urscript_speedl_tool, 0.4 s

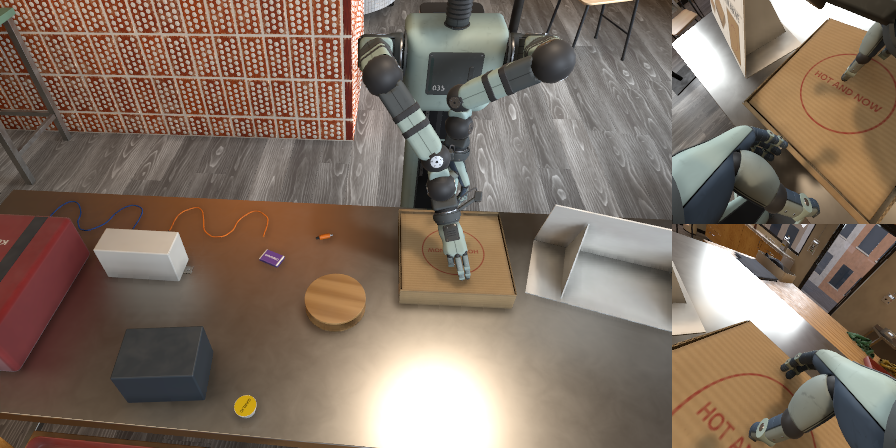R 277 946 797, 24 97 0, 0 -1 -100, 70, tips 12 -2 104, 20 81 105, 5 80 106, -8 33 56. L 261 916 1012, -59 79 -14, -80 -56 20, 70, tips 13 2 104, 19 -80 106, 3 -81 105, -10 -81 102. Base. Camera 1016, -3 71 71, 100 4 0

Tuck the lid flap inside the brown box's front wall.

speedl(in_tool([-0.001, -0.001, 0.007, -0.20, 0.00, -0.01]), a=5) # right
rq_move(40) # right
set_thumb([0.000, 0.000, 0.000]) # right
set_index([0.000, 0.000, 0.000]) # right
set_middle([-0.003, 0.000, -0.001]) # right
set_ring([0.000, 0.000, 0.000]) # right
speedl(in_tool([-0.021, 0.036, -0.052, 0.00, 0.00, 0.00]), a=5) # left
rq_move(34) # left
set_thumb([0.000, 0.000, 0.000]) # left
set_index([-0.005, 0.000, -0.002]) # left
set_middle([0.000, 0.000, 0.000]) # left
set_ring([0.000, 0.000, 0.000]) # left
set_base([0.000, 0.000, 0.000])
